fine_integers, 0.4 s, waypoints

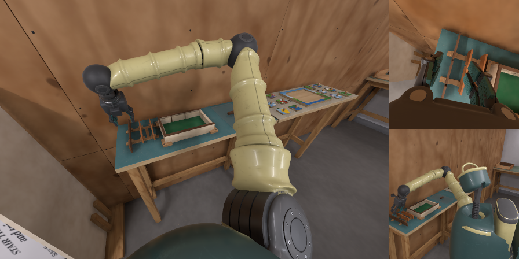R 695 -200 122, 42 -18 -89, -39 -92 0, 58. Camera 110 -63 457, 54 -57 -62, -72 -69 0
69496,-19960,12197,29051,-5943,6987,5784

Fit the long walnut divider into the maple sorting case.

69709,-19882,8605,29123,-5973,6887,3177
